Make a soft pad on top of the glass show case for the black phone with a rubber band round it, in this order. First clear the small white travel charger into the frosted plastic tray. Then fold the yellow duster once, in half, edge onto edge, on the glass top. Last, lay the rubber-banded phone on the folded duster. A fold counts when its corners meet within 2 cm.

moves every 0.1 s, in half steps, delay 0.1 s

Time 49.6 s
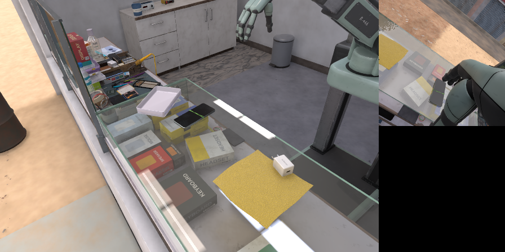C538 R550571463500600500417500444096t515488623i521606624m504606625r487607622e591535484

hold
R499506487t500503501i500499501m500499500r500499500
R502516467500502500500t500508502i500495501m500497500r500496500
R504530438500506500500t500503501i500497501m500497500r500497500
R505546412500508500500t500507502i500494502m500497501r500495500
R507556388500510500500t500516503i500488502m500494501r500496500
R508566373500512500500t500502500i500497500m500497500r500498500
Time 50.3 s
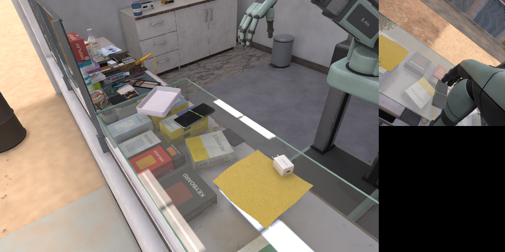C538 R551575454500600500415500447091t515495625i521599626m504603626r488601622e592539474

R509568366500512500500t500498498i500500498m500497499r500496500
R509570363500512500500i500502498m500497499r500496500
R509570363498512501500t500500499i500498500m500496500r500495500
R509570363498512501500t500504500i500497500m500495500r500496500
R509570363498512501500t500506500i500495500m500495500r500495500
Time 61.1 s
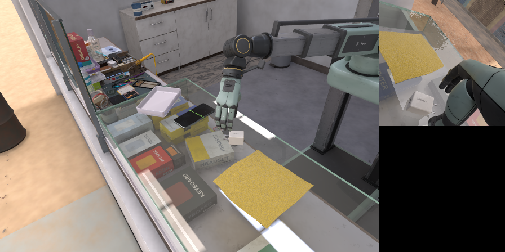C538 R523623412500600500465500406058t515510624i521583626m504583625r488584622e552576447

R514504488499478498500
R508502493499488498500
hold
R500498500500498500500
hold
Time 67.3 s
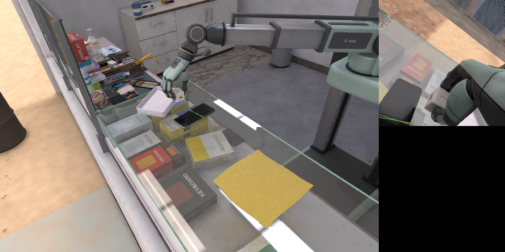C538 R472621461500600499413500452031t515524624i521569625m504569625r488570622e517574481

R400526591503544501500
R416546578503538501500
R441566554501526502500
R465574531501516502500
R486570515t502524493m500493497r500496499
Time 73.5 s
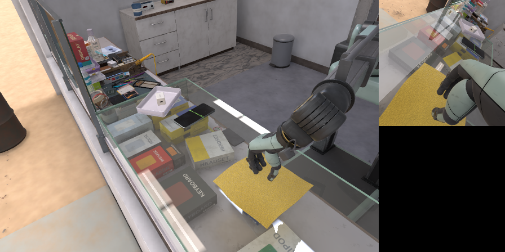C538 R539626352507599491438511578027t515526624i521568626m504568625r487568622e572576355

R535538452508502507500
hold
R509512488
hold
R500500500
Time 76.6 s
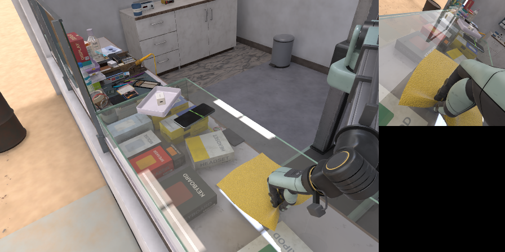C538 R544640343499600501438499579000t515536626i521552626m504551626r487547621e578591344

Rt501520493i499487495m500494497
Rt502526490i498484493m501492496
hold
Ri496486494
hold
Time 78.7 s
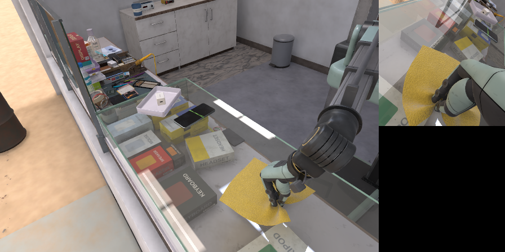C538 R543638344516597479440526576000t513538625i525546624m505550626r487547621e570583356

R492486509475500480500
R493488508480500486500
R494492506488500491500
hold
hold
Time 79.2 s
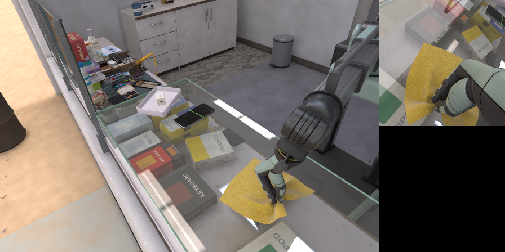C538 R543636345525592468443540572000t513538625i525546624m505550626r487547621e565580363

hold
hold
R498498504494500494500
R493498508487500489500
R488496511479498484500
R485494513475498480500
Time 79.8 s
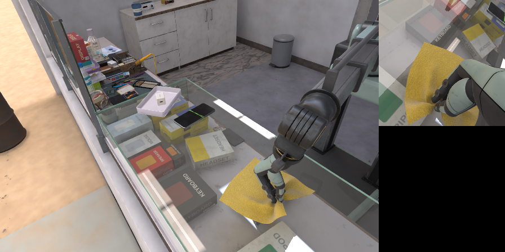C538 R542635345528589465445545570000t513538625i525546624m505550626r487547621e562580366

R483494514473498476500
R484494516470498476500
R484494516470498476500
R484494516470498476500
R483496514470498476500
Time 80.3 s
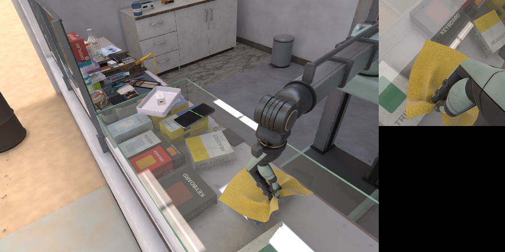C538 R540634347539578452451562561000t513538625i525546624m505550626r487547621e555580375

R483496514470498476500
R485498513470498476500
R483496514470498476500
R483496514470498476500
R479496519470498476500
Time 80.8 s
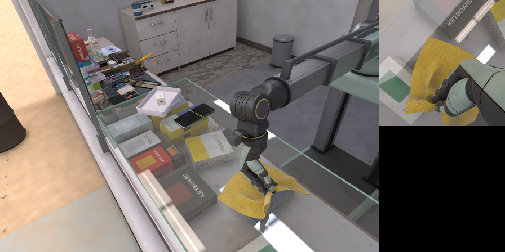C538 R538633349551561439462580547000t513539625i525546624m505551626r487547621e545582386

R475496521470496476500
R471496526470496476500
R468496525472496475500
R467498528472496475500
R462502531473496476500
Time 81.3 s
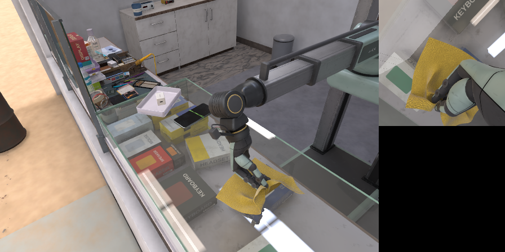C538 R534632353560539430474592529000t513539625i525546624m505551626r487547621e534588396

R455506535476494479500
R450508538485492486500
R449508536491492492500
R463506528
hold
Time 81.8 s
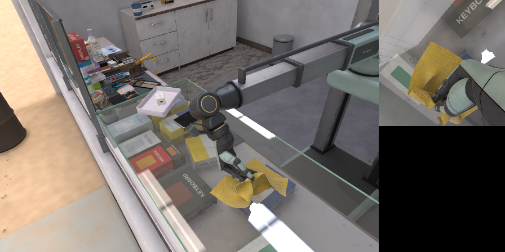C538 R525632359567521429486598515000t513539625i525546624m505551626r487547621e519595406

hold
hold
hold
hold
hold
R486500512500502500500
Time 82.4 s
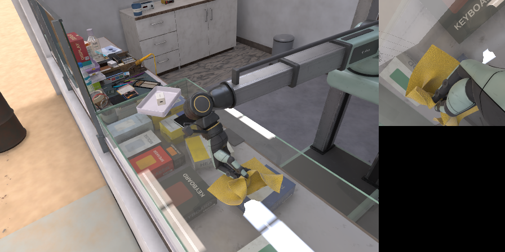C538 R524633361568521429486598515000t513539625i525546624m505551626r487547621e518595407

R473502525500504500500
R462502533500506500500
R460502534
R471500526500504500500
hold
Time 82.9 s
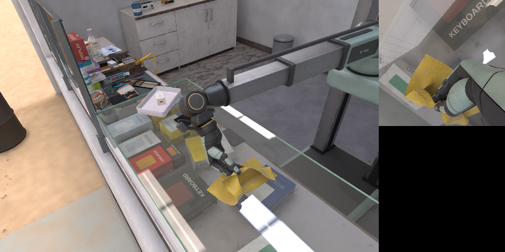C538 R519633365566521428486598515000t513539625i525546624m505551626r487547621e515596411

hold
hold
hold
hold
hold
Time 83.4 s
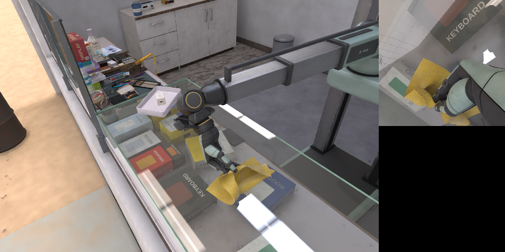C538 R517633366565521427486598515000t513539625i525546624m505551626r487547621e513596413

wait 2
Rm500492496
R498496501t503514494i495496497m499498497r500505501
R498494501t502500498i496508501m499508499r500512501
R498492501t502489500i497517501m500515500r500516501
R500492500t504486501i499517501m501514500r501511500
R500492500i499513500r500509499
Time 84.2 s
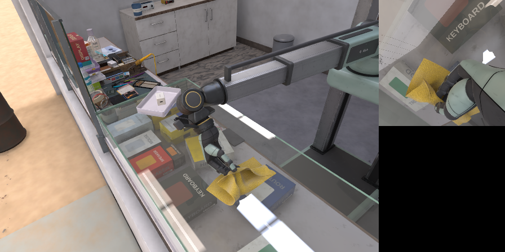C538 R517633366565521427486598515011t514534624i522558625m504562626r487561622e513595413

Rt501496501i499505500
R500494500m500502500r500503500
R500494500t500501500
R498492504m499501500
R487492514
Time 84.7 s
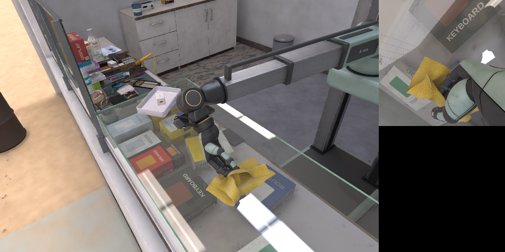C538 R517632366565521427486598515024t515527625i521567626m504567625r488567622e513594413

R477490529501500502500m500499500
R471484537508502507500
R470474540517504513500
R470464540524506521500
R472458539528508525500
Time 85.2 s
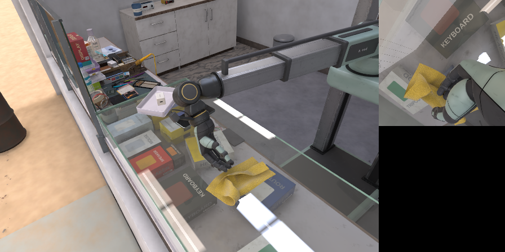C538 R513629372564526428483596520024t515528625i521567626m504566625r488567622e511591416

R474458535531508526500
R477460532530508524500
R482468524525506520500
R486474520519506517500
R491484512
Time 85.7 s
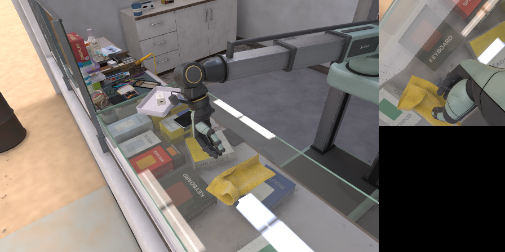C538 R508623378555548432470587538024t515528625i521567626m504566625r488567622e514578415

hold
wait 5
R502500499
hold
hold
R503498498503494505500
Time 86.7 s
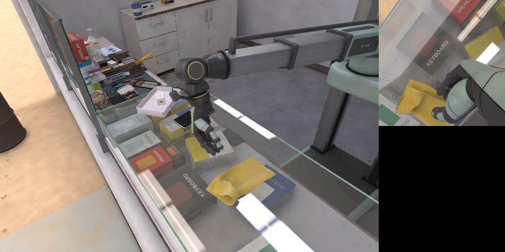C538 R507622379552553433467585541024t515528625i521567626m504566625r488567622e515575415

R506498494504488511500
R510498490505478520500
R512498484506472527500
R515498482507466533500
R516498479506464535500
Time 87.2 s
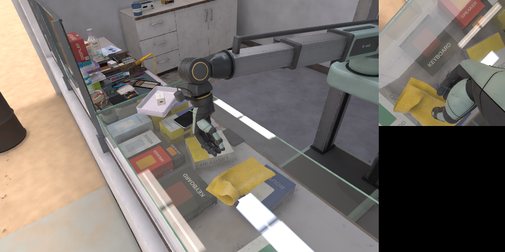C538 R509622378553558438457581540024t515528625i521567626m504566625r488567622e518573412

R519500480507462537500
R519500480507460537500
R517500481507460537500
R519498480507460537500
R517498481507462537500
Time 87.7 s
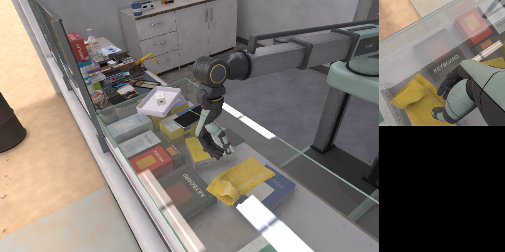C538 R512623375551573455431566530024t515528625i521567626m504566625r488567622e528571405

R519498480507462537500
R519500480507462537500
R518502483507462537500
R520502482507460537500
R520502482507462537500
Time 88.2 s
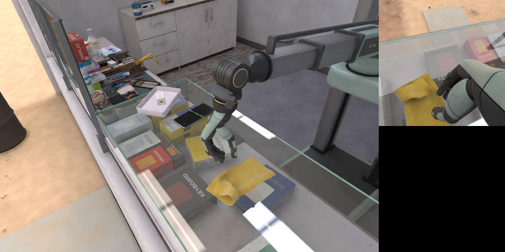C538 R515624371539588472411544510024t515528625i521567626m504566625r488567622e542572400

R526504476507460537500
R530508471506462538500
R533510470506462538500
R535512469507462537500
R534514471507460537500
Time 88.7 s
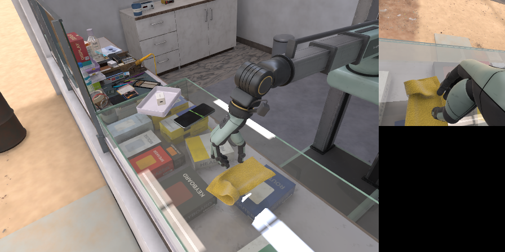C538 R519625368524596483403523490024t515528625i521567626m504566625r488567622e552574398

R533516472507460537500
R532518475507460537500
R530518476507462537500
R527520478506464535500
R522524483506468531500
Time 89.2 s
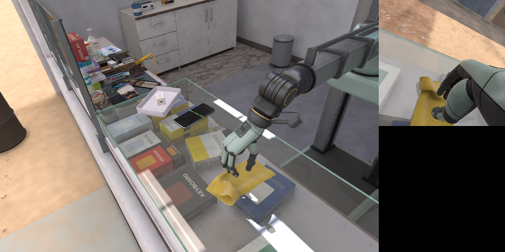C538 R524628363503600492406500466024t515528625i521567626m504566625r488567622e566580396

R517538486504476523500
R515552489
R509556492
R504552495t500498500i500501500m500502500r500501500
R498534497499500498500t500495500i500504500m500505500r500504500
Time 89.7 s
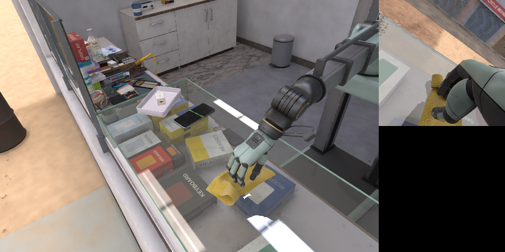C538 R527636360490599495413488452024t515528625i521567626m504566625r488567622e573590396

R495520499501500497500t500499500i500501500m500501500r500501500
R492506498501500495500t500497500i500503500m500503500r500504500
R489504497t500498500i500501500m500501500r500501500
R488504495502500496500t500494500i500505500m500505500r500505500
R488504495502500496500t500497500i500501500m500501500r500501500
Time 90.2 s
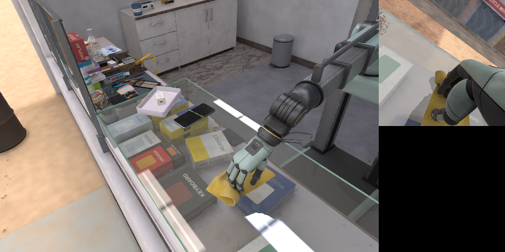C538 R527640359492600495413490452032t515524624i521570626m504570625r488571622e571592395

R488502495t500494500i500504500m500503500r500504500
R489502497501500497500i500501500m500501500r500501500
R489502497501500497500t500493500i500505500m500505500r500505500
R491502496t500496500i500502500m500502500r500502500
R491502496t500493500i500505500m500504500r500504500
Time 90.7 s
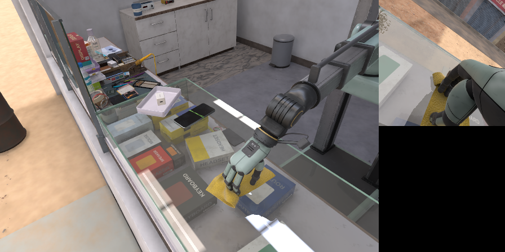C538 R525640358493600496413492452042t515517624i521574626m504574625r488575622e569592394

R491502496502500499500t499495500i500502500m500502500r500502500
R491502496t499493500i500506500m500506500r500505500
R491502496501500497500t499496500i500504500m500503500r500502500
R491502496t500493500i500507499m500506500r500505500
R489502497t500495500m500503500r500503500
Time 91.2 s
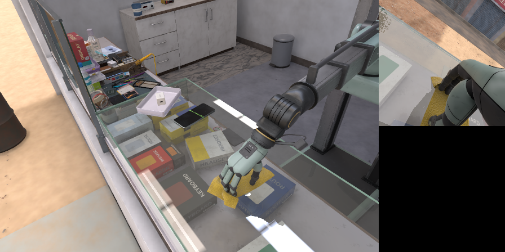C538 R523640357495600497413494451052t515512624i521579625m504580625r488580622e566591393

R490502494t500492500i500509500m500507500r500507500
R490502494502500499500t500494500i501506500m500504500r500504500
R490502494t500491500i501509500m500504500r499507500
R491498496t500488499i501513499m500505500r499510499
R489480497t500484499i500517499m500507500r500512499
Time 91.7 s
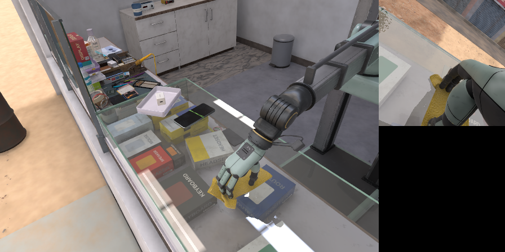C538 R522640357495600497413495451062t515508624i521584625m504586625r488586622e565591392

R488460502499502498500t501493499i500501500m500501500r500504500
R481440515499508498500t501499500i499497501m500502500
R477432532499518498500t500502501i500498501m500504500r500500501
R470438552501530497500m500506500r500502500
R470454568501540497500t500502501i500501500m500502500r500501500
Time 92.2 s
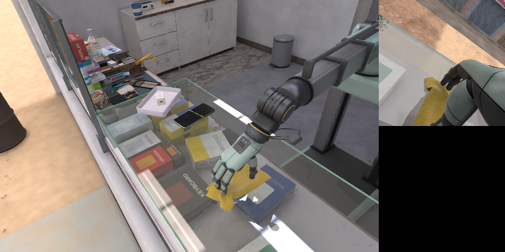C538 R519633358496600498411495454081t515497624i521594625m504592625r487594622e563585392

R467466579501546497500t500500501i500502500m500503500r500502500
R467474583501550497500t500499500r500502500
R468478585502552496500t500498500i500502500m500503500r500503500
R468478585502552496500t500498500i500502500m500502500r500503500
R469478582502550496500
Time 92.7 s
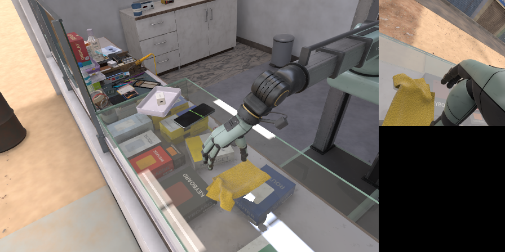C538 R514626371498600498402497481086t515496625i521597625m504597625r487598622e560579397

R470480577501546497500t500499500m500501500
R475484565501540497500m500501500
R481488552501530497500
R487492533502520499500
hold
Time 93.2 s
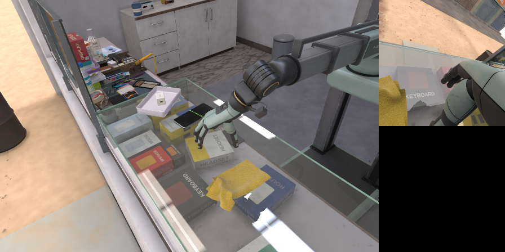C538 R509623385500600499400500510090t515494625i521599625m504599625r487600622e556575402

hold
hold
hold
R509498495500492500500i500498500m500498500r500499500
R517498490500484500500t500504500i500494500m500495500r500495500
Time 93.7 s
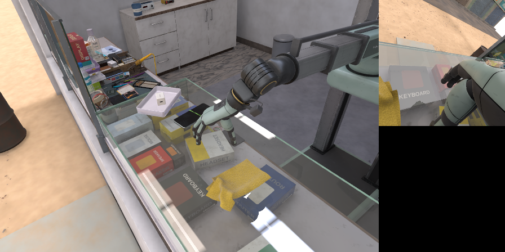C538 R508622387500600500401500514090t515494625i521599625m504599625r487600622e555575402

R531500482500474500500t500508500i500492500m500491500r500492500
R541500474500464500500t500510500i500490500m500490500r500490500
R548502471498456501500t500510499i500490500m500489500r500490500
R551502469498452501500t500510499i500489500m500489500r500489500
R555506467498450501500t500510500i500489500m500489500r500489500
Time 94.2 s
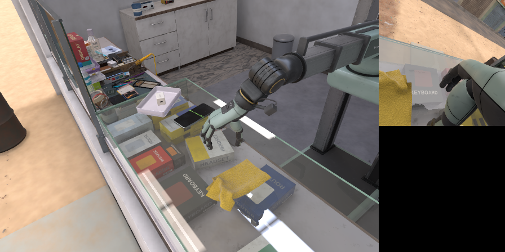C538 R514623383500600500400500495063t515507624i521585625m504585625r487587622e560575404

R556508466498450501500t500510500i500489500m500489500r500489500
R560514464498450501500t500510500i500489500m500489500r500489500
R562518463499450503500t500510500i500489500m500489500r500489500
R559524462499450503500t500510500i500495500m500495500r500495500
R556530466498452501500t500502500i500499500m500499500r500495500
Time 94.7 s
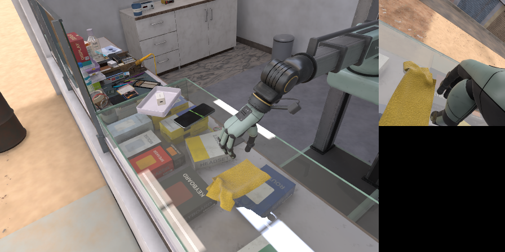C538 R525625377498600499407498463031t515522624i521567626m504568625r487569622e568577406

R546540471500458500500t500504499i500495499m500497499
R535546477500468500500t500501500i500498500m500498500r500498500
R523552484500480500500i499500500m500501500
R514552492t501507499i500497499m500499500
R505540497t500501500i500501500m500499500
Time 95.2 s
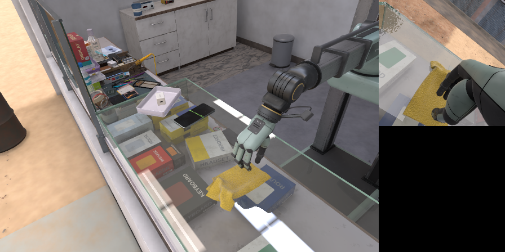C538 R533634371498600499418498442023t515527624i521565625m504567625r487566622e573586407

R502524499t500502500i500499500m500499500
Rt499499501i500502501
hold
hold
R498500501
hold
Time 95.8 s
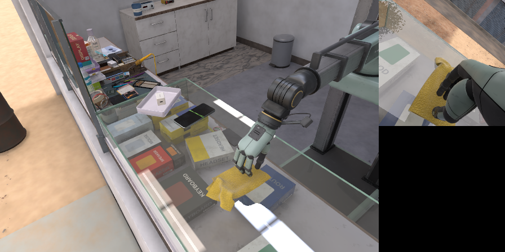C538 R533637371498600499419498442022t515529625i521565626m504566625r487566622e574588407

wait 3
R500500500
R500502500
R500508500
R498514501
R498518501
R496520500
R481514488
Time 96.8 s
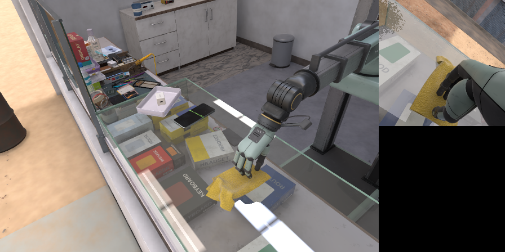C538 R533639371498600499419498442022t515529625i521565626m504566625r487566622e574590407

R463508475
R436508456
R414508443t501500500
R400508433
R392508428
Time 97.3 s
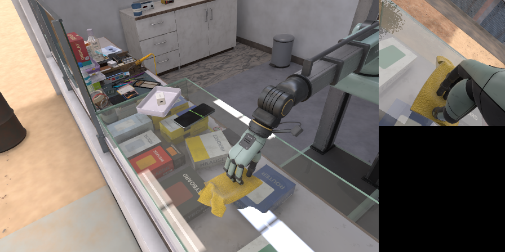C538 R525640365498600499419498442022t514528625i521565626m504566625r487566622e566591402

R391508426
R390508425
R390508425t501500499
R390508425
R391506426
